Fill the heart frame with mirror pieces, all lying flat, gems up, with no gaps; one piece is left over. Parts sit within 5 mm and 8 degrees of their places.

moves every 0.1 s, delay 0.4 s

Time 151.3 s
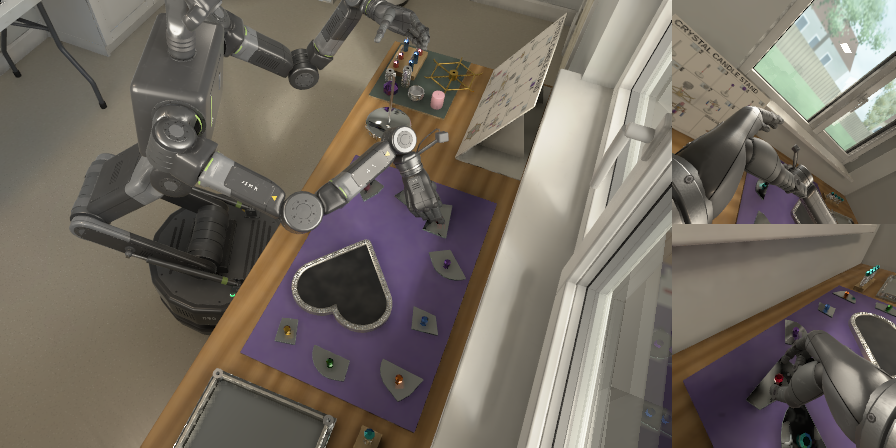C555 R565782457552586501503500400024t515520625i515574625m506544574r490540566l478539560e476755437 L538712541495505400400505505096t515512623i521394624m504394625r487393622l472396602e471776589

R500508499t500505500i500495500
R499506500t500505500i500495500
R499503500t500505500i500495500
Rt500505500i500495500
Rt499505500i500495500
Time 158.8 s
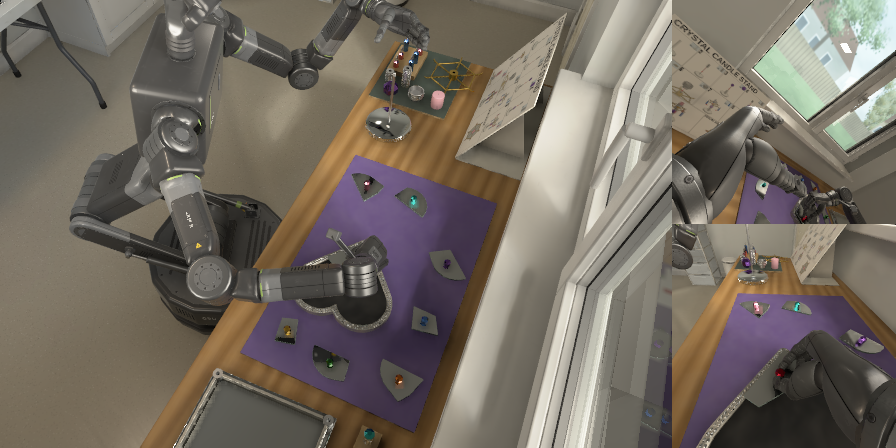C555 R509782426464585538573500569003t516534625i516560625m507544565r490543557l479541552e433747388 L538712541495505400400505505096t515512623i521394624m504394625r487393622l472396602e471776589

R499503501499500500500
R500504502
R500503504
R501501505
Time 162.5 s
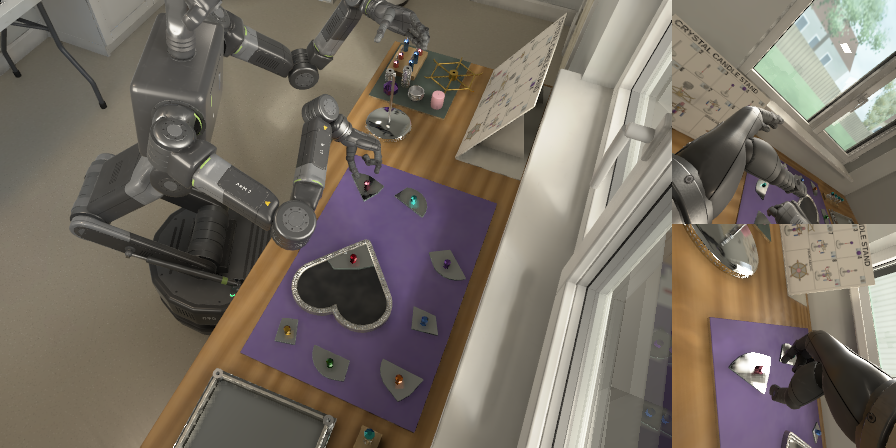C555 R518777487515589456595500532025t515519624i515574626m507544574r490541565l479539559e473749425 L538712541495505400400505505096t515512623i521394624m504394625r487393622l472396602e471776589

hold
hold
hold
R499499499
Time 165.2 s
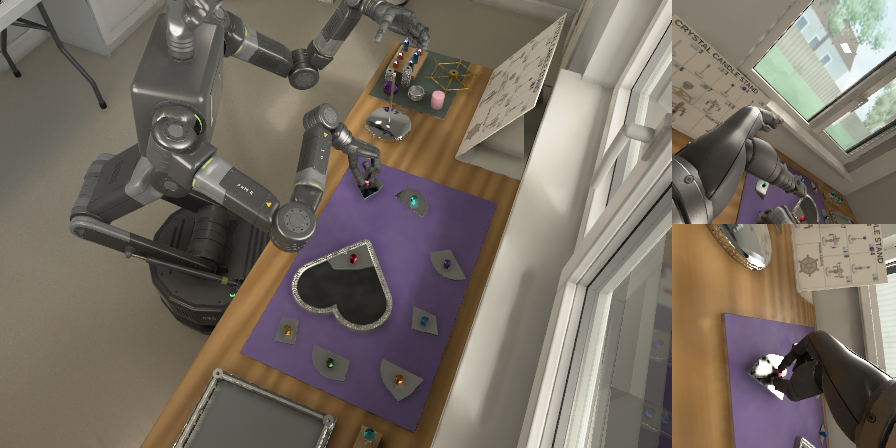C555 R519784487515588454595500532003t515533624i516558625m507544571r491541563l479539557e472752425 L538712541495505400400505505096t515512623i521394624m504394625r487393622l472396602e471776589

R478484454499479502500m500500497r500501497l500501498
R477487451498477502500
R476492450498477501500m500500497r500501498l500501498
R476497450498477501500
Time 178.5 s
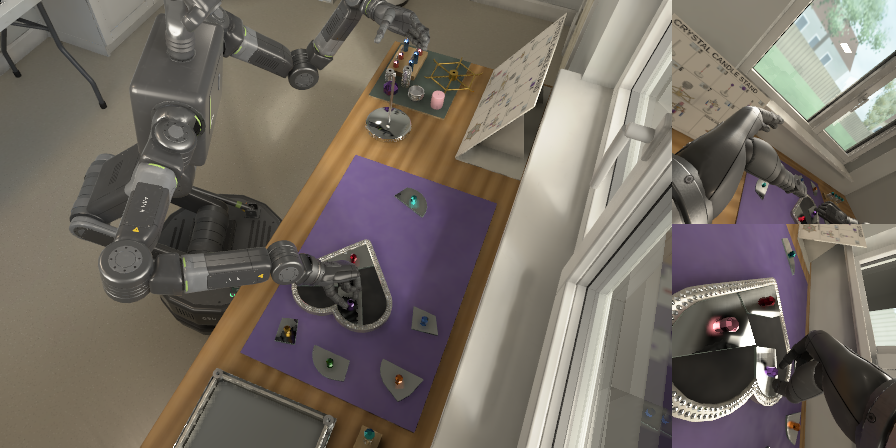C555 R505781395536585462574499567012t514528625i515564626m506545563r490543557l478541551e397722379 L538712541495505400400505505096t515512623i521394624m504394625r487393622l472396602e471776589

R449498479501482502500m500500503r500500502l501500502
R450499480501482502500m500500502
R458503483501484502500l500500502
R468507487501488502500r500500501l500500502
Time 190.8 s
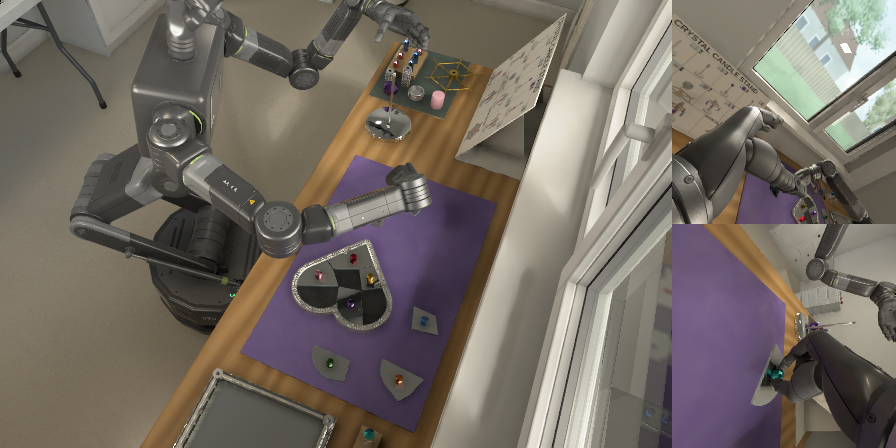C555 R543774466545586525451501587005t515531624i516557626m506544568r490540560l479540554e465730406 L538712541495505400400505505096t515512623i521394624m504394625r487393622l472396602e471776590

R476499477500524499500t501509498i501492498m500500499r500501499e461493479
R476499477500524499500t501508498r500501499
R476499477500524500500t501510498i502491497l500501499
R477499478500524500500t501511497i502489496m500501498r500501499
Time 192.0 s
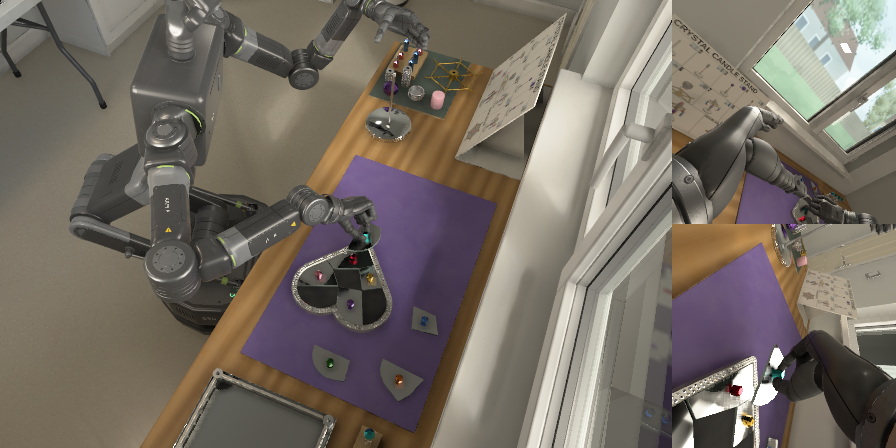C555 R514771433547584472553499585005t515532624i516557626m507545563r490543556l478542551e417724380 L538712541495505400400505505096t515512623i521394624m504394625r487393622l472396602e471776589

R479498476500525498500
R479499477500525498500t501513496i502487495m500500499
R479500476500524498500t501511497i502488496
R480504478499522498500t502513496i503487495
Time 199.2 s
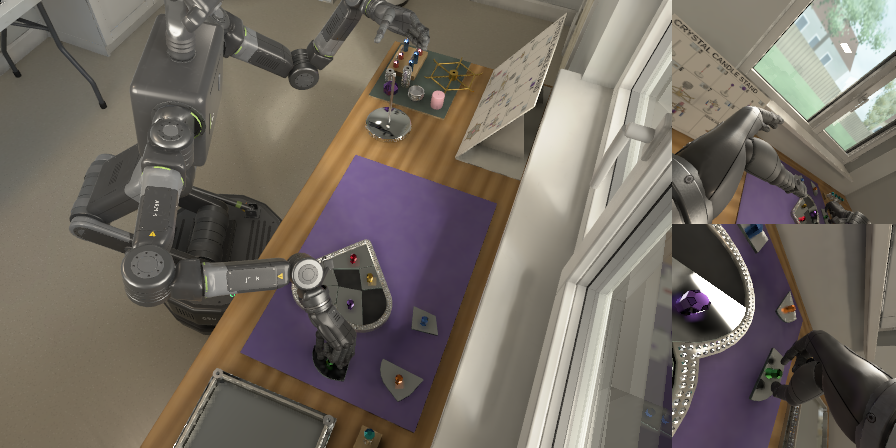C555 R495786360478587456589500455017t515525624i515570625m506543574r490540566l479539560e407726379 L538712541495506400400505505096t515512623i521394624m504394625r487393622l472396602e471776590

Rt500504500i500495500
Rt500504500i500495500
Rt500504500i500495500
Rt500504500i501495500
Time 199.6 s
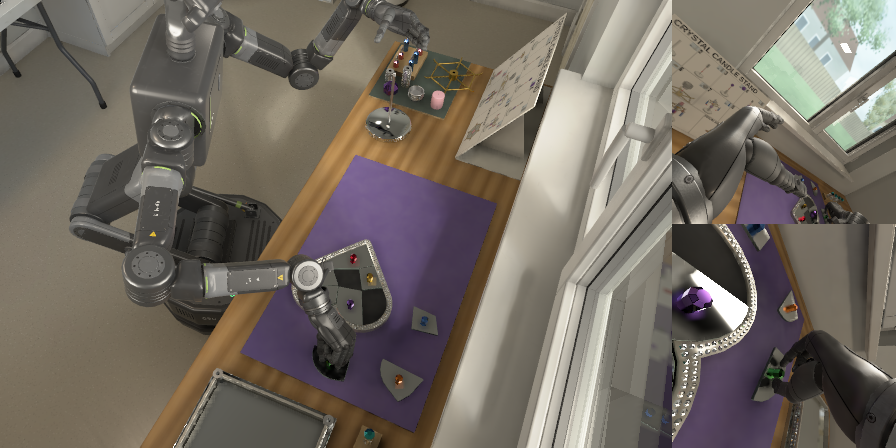C555 R495787360478587456589500455010t515530624i515565625m506543574r490540566l479539560e407726379 L538712541495505400400505505096t515512623i521394624m504394625r487393622l472396602e471776590

R499498501t500504499i500496499m500500499
R499495501t501509497i502491497m500500497r500500498l500500498
R499491501t501514495i502486495r500500497
R500485502500499500500i502487495m500500497l501500497
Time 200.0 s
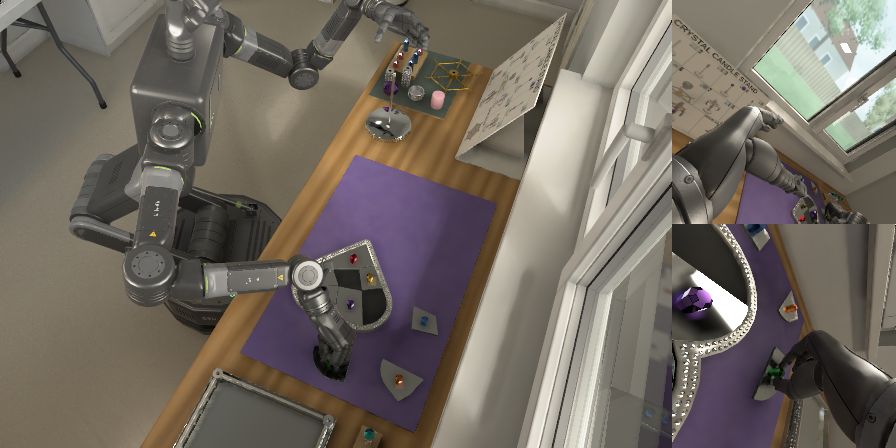C555 R495787360478587456589500455004t515533625i515561626m506543574r490540566l479539560e407726379 L538712541495505400400505505096t515512623i521394624m504394625r487393622l472396602e471776590

R500480504499497500500t501515495i502485495m500500497r499500497
R502477506499493500500m500500497r499500497l501501497
R503478508499488501500m500500497
R505479511500484501500m500500497r500500497l500500498
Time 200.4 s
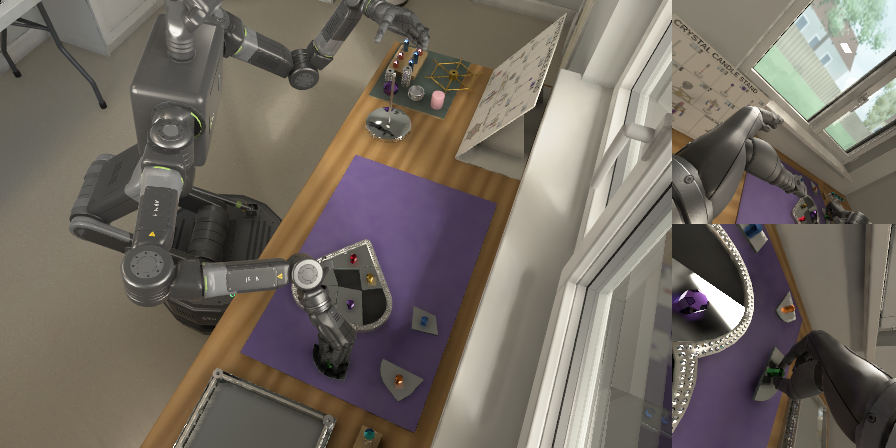C555 R495785360478587456590500456002t515534624i516560626m506543572r491540564l479539558e407726379 L538712541495505400400505505096t515512623i521394624m504394625r487393622l472396602e471776590

R506482514499480500500m500500497r500501497l500500498
R507488516499477499500
R508494517499476500500m500500497r500501498l500501498
R508497516499476500500
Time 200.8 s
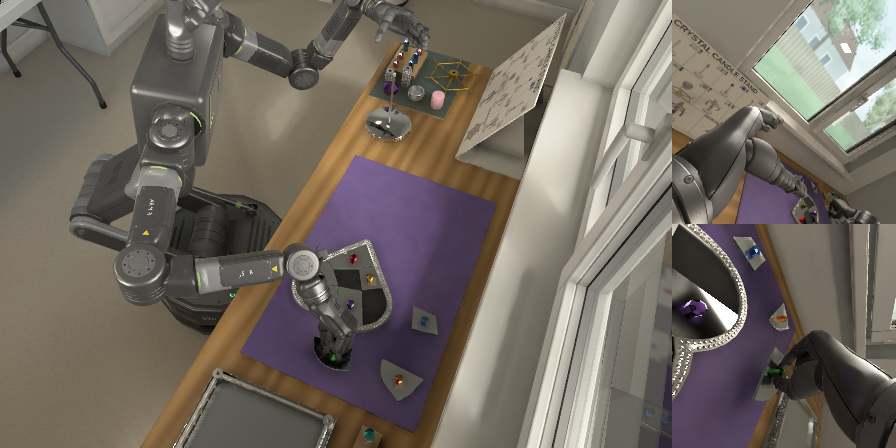C555 R496777363483586452595500468002t515534624i516559626m506544568r490540560l479540555e404725379 L538712541495505400400505505096t515512623i521394624m504394625r487393622l472396602e471776590

R508498515499476500500
R507498515499475500500m500501498r500501499l500501499
R507499515500475499500
R507499515500475498500
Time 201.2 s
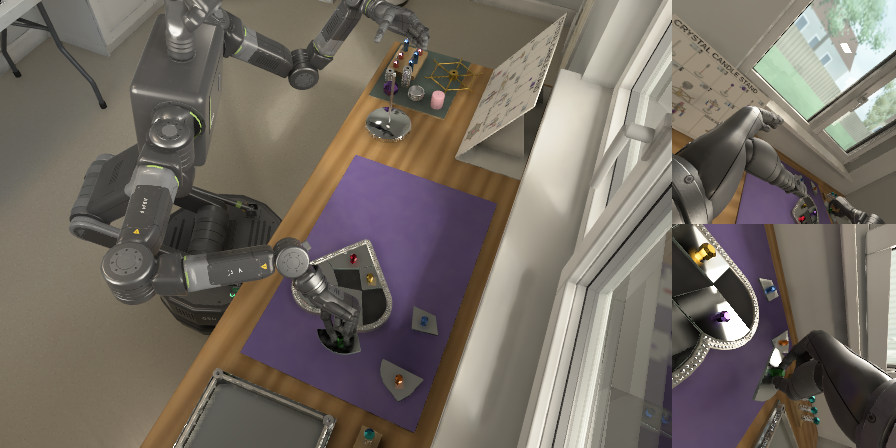C555 R500773369500586448600500501003t515534624i516559626m506544565r490541558l479540553e400724379 L538712541495505400400505505096t515512623i521394624m504394625r487393622l472396602e471776590

R507499515500475498500t502515495r500501499l500501499
R507499515500475498500
R508499514500475497500
R508498514501475497500
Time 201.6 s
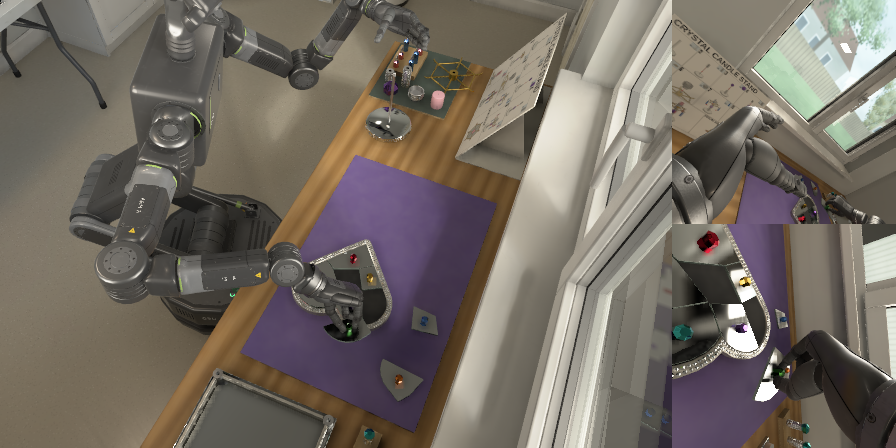C555 R505773375519585451593500536003t515534624i516559626m506545563r490542557l478541552e397723379 L538712541495505400400505505096t515512623i521394624m504394625r487393622l472396602e471776589

R508498514501475497500
R508498514501475498500
R508499514501476498500
R509499514502475498500
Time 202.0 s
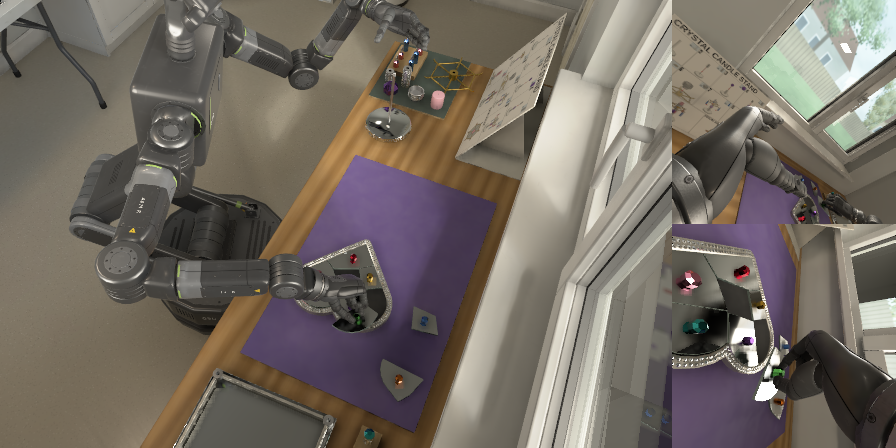C555 R509773381539584462574497567003t515534624i516559626m506545563r490543556l478542551e397723379 L538712541495505400400505505096t515512623i521394624m504394625r487393622l472396602e471776589

R509499513502475498500
R509499513502477497500
R508502512502479498500
R506506509502483499500e526502502
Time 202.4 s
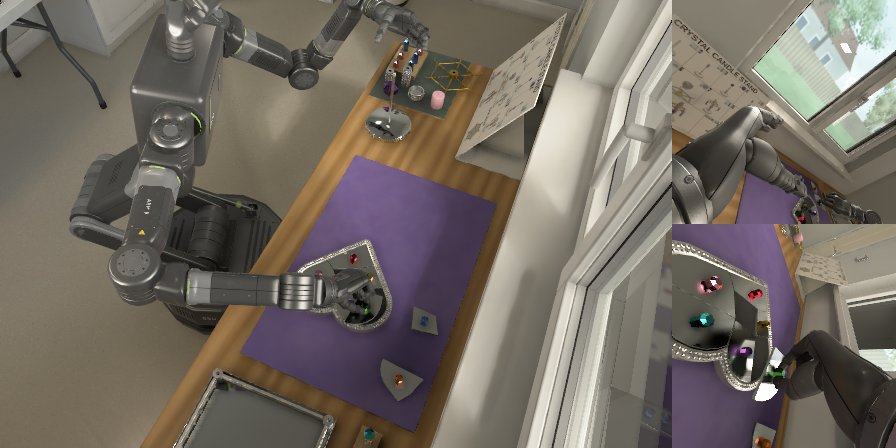C555 R513773388552583480545493589003t515534624i516559626m506545563r490543556l478542551e402724379 L538712541495505400400505505096t515512623i521394624m504394625r487393622l472396602e471776589

R505510507502487499500
R503510505502491499500
R500511503502495500500
R500508501
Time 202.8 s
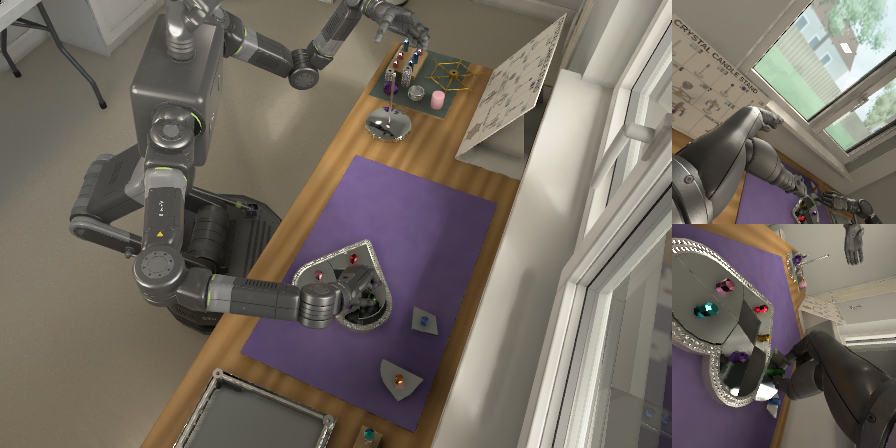C555 R517774393557582501514489598003t515534624i516559626m506545563r490543556l478542551e413727380 L538712541495505400400505505096t515512623i521394624m504394625r487393622l472396602e471776590

R499506501
hold
hold
hold
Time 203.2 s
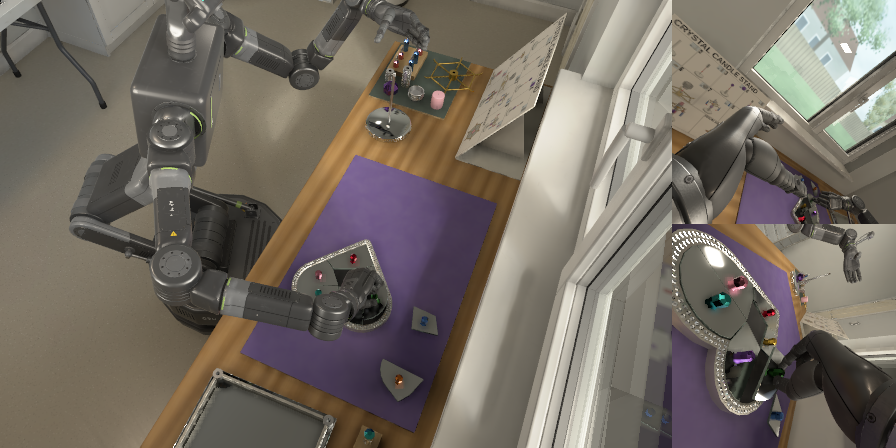C555 R519779395557581510503486599003t515534624i516559626m506545563r490543556l478542551e420728381 L538712541495505400400505505096t515512623i521394624m504394625r487393622l472396602e471776590

R499500500501499499500
R499502499502498499500
R500504500
R500504501
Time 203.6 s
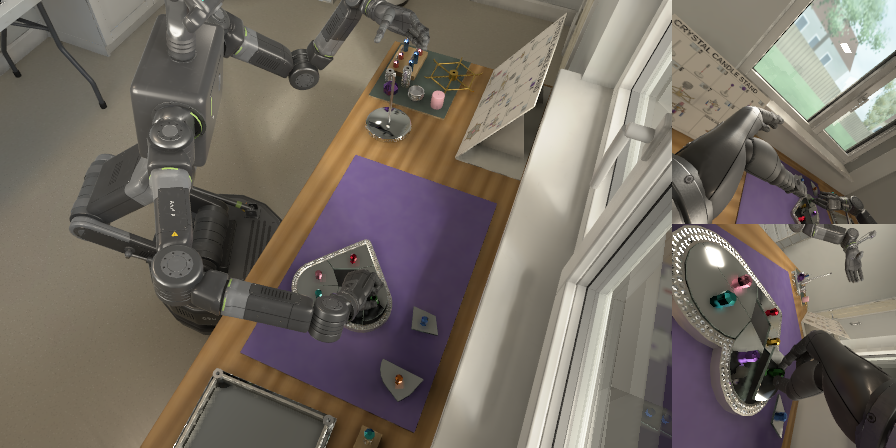C555 R519780395557581510503486599003t515534624i516559626m506545563r490543556l478542551e420728381 L538712541495505400400505505096t515512623i521394624m504394625r487393622l472396602e471776590

R497503499
R496501497
R497500498497500502500
R499501501494500504500
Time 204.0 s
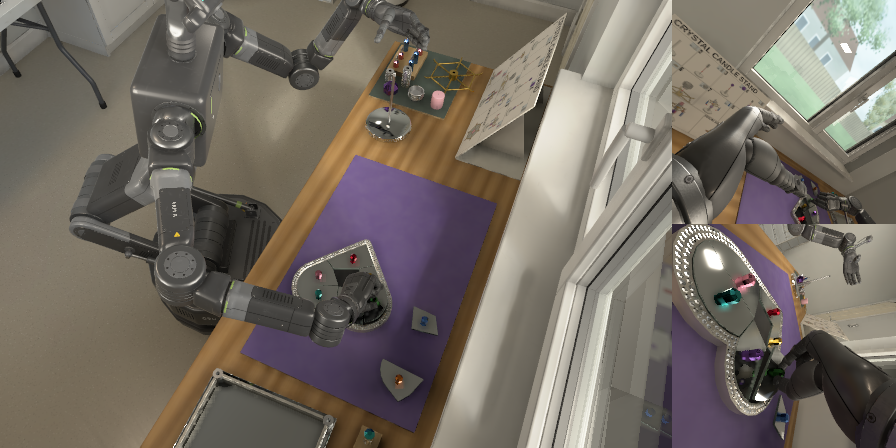C555 R519782395558581513501484599003t515534624i516559626m506545563r490543556l478542551e421729381 L538712541495506400400505505096t515512623i521394624m504394625r487393622l472396602e471776590

R501502503492500505500
R501503503492500505500
R500502503494500504500
R500500503496500502500
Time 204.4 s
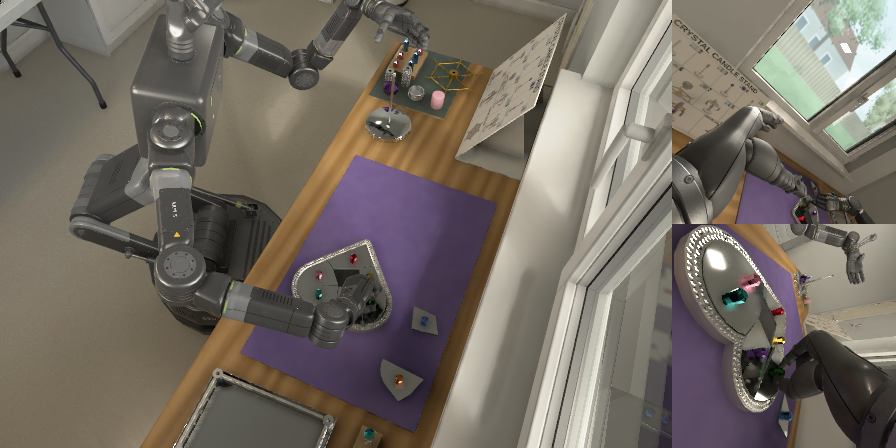C555 R518783394556582510501487599003t515535624i516560626m506545563r490543556l478542551e421729381 L538712541495505400400505505096t515512623i521394624m504394625r487393622l472396602e471776590

R500499502498500501500
hold
hold
R499500501t501507498i501492498
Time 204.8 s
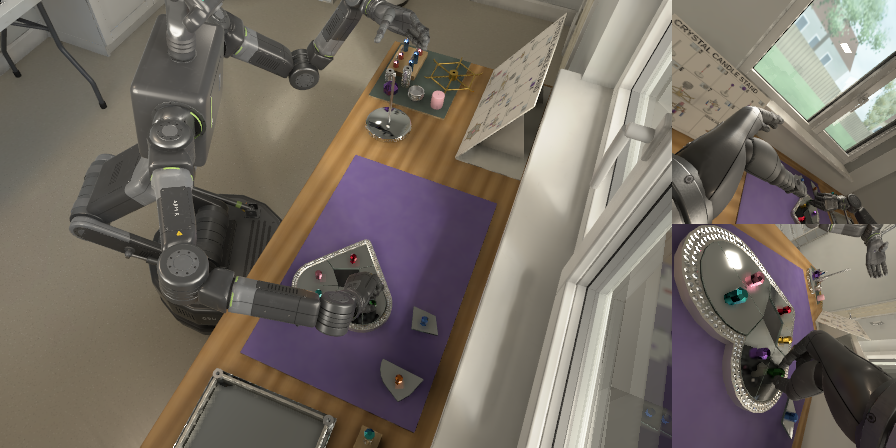C555 R518785394551586502502497600003t515535624i516560626m506545563r490543556l478542551e423728381 L538712541495505400400505505096t515512623i521394624m504394625r487393622l472396602e471776590

R499501501t501500500i500499500
R499500501t500499500i500501500
R499498501t500499500i500502500
R500492501t501498500i500502500
R500485501t501498500i500503500
R501480501499502500500t500492500i499508500m500499504r500500503l500498503
R504478500499503501500t500488500i500512499r500499504l500499503
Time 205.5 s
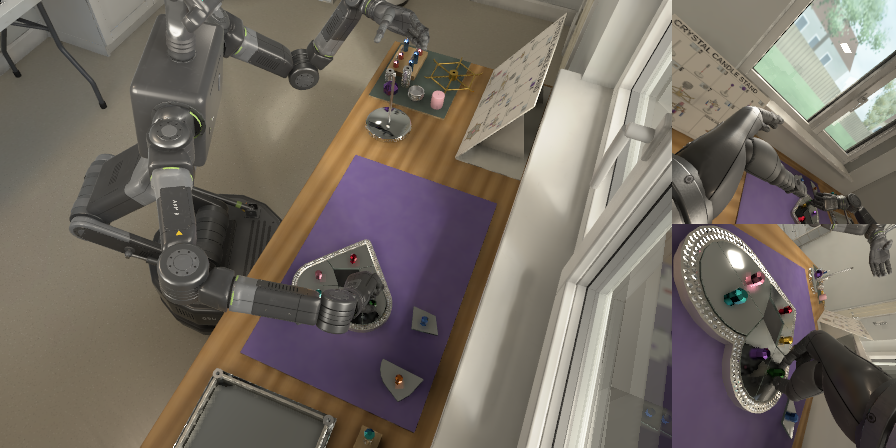C555 R518785395550586501502498600005t515533624i516561626m506545563r490543556l478542551e423728381 L538712541495505400400505505096t515512623i521394624m504394625r487393622l472396602e471776590

R510481498500506503500i500510499m500499508r500498507l501498506
R516486497500510504500t500494500m500500505l501500504
R523492495500515505500m500500506r499500504l500500503
R528496494501518506500m500500504r500500502l500500502
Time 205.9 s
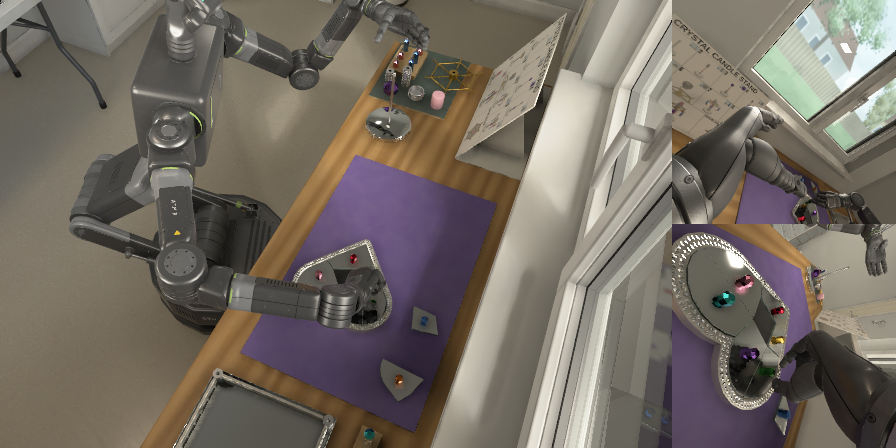C555 R519779395550587500503498600013t515528624i515567626m506544565r490543557l478541552e422727381 L538712541495505400400505505096t515512623i521394624m504394625r487393622l472396602e471776590

R532498493501520507500r500500502e529495511
R534498492502522507500e533494513
R533497491502521507500l501500501
R531499491502520507500r500499501
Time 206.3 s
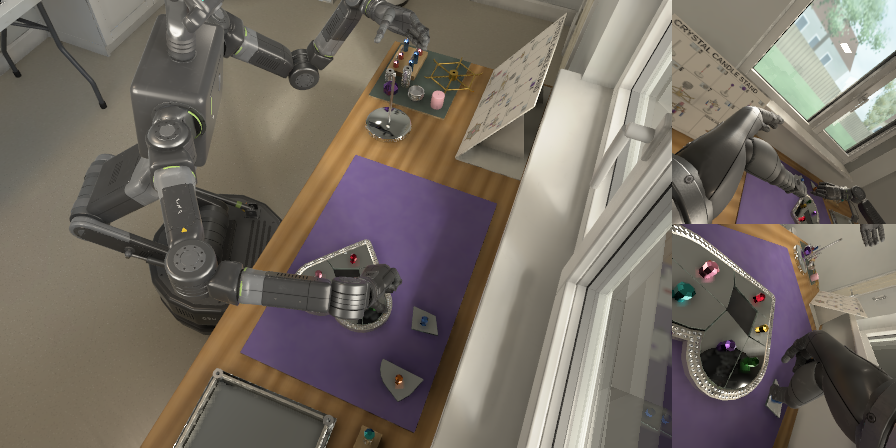C555 R527775392543590492520499598025t515520624i515575625m506544572r490541564l478540557e428726383 L538712541495505400400505505096t515512623i521394624m504394625r487393622l472396602e471776590

R526500494502516505500l500499501
R519503495502512503500l500499501
R511508497501508502500
R506510499500505501500
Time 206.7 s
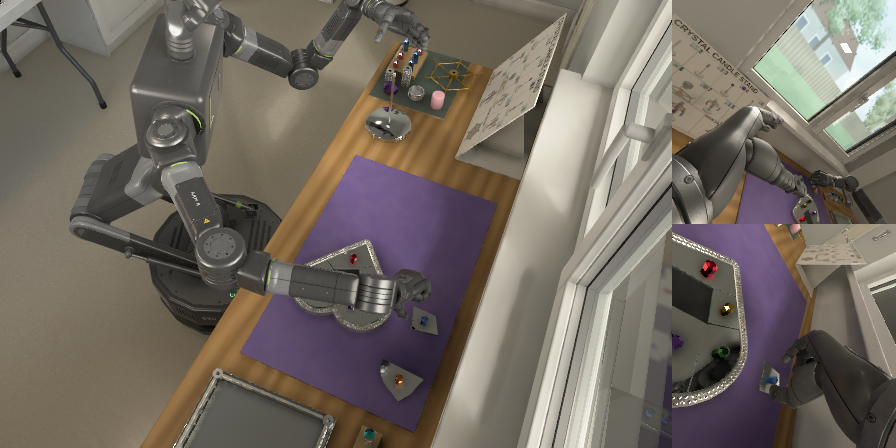C555 R541775388529594484549499587025t515519624i515575625m506543574r490541565l479540559e441725388 L538712541495505400400505505096t515512623i521394624m504394625r487393622l472396602e471776589

R502510500
R500508500
R499504501
hold
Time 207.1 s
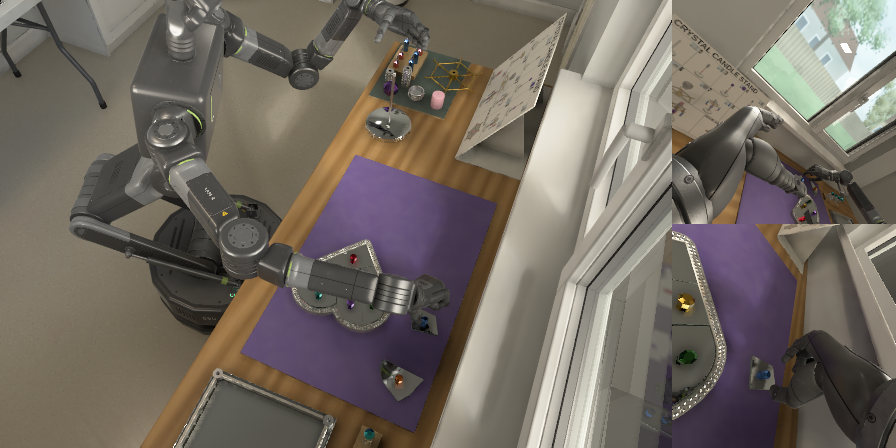C555 R548778386521596483563500578025t515519624i515575625m506543574r490540566l479539560e451725394 L538712541495505400400505505096t515512623i521394624m504394625r487393622l472396602e471776589

hold
R499504501t500503500i500499500
R499509501t500505500i500496500
R499511501t500505500
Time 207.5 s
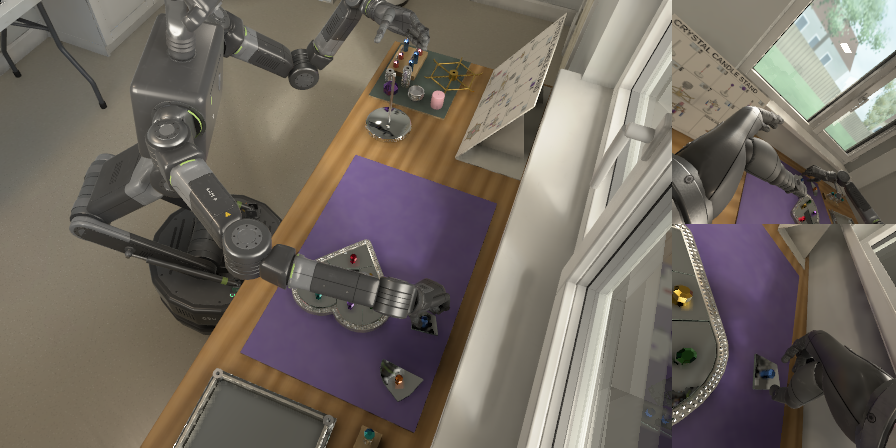C555 R549781385521596483563500577025t515519624i515575625m506543574r490540566l479539560e452727395 L538712541495505400400505505096t515512623i521394624m504394625r487393622l472396602e471776589

R499508501t500505500i500496500
R499505501t500504500i500497500
R499502501t500504500i500496500
R499500501t500504500
Rt499504500i499496500
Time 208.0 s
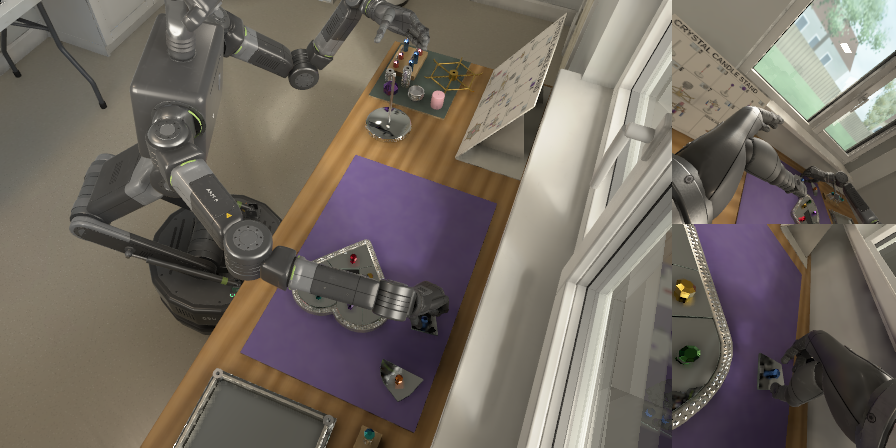C555 R549785385521596483563500577019t515523624i516572625m506543574r490540566l479539560e453729395 L538712541495506400400505505096t515512623i521394624m504394625r487393622l472396602e471776590

Rt499504500i499497500
Rt500504500i500496500
Rt500505500i500496500
Rt500505500i500496500
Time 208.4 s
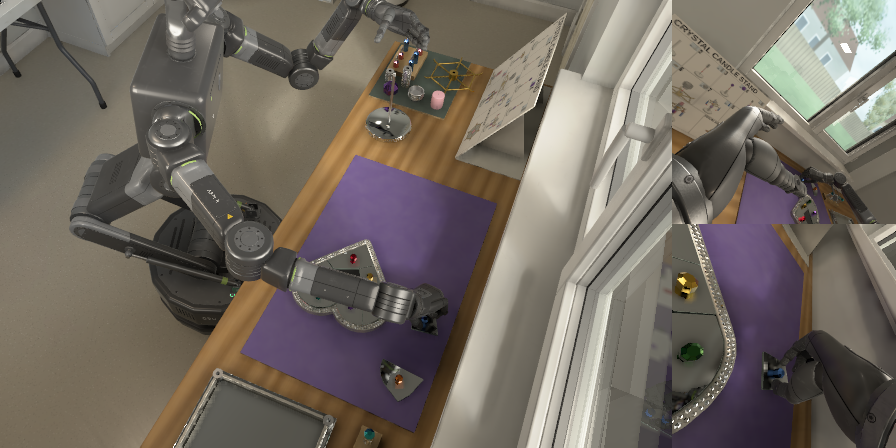C555 R549787385521596483563500577013t515528624i516568625m506543574r490540566l479539560e453730395 L538712541495505400400505505096t515512623i521394624m504394625r487393622l472396602e471776590

Rt500505500i500496500
R499497501t500503499
R499495501t501508497i501492497m500500498r500501498l500500498
R499491501t501513495i502487495m500500497r500500497l501500497
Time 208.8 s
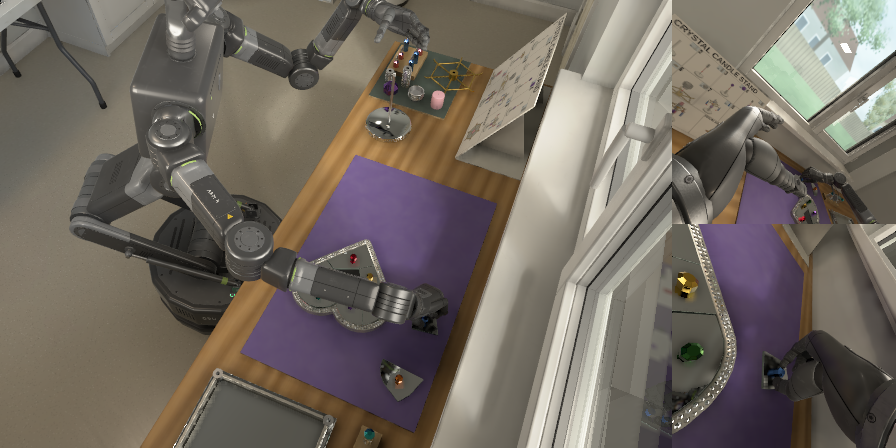C555 R549787385521596483563500577006t515533625i515564625m506543574r490540566l479539560e453730395 L538712541495505400400505505096t515512623i521394624m504394625r487393622l472396602e471776589

R498485502500502500500t501514495i502486495m500500497r500500497
R497480502500504500500m500500497r500500497l501501497e494488495
R495478503500507500500m500500497r500500497e490485492
R493477505501511500500m500500497r500500497l501500498
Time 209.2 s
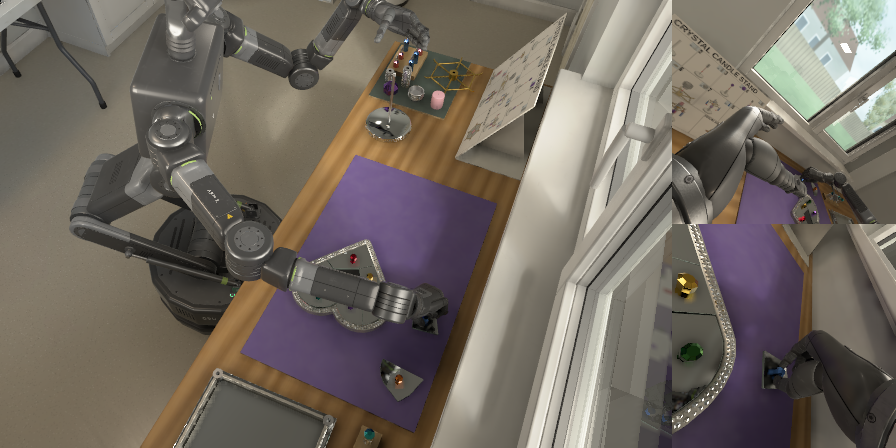C555 R549787385521596482563500577004t515535625i515563626m506544574r490540565l479539559e453730395 L538712541495505400400505505096t515512623i521394624m504394625r487393622l472396602e471776589

R491479507501517500500m500500497r500500497l500500498
R489482509501521501500
R488486510501523501500m500500497r500501497l500500498
R487491510501525501500
